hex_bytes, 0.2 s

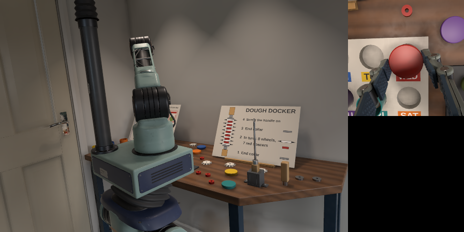R -129 372 1379, 9 98 19, 88 1 -47, 56. Base. Camera 472, -1 17 99, 100 8 0

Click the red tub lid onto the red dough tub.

7E1800888800800800A77800800800
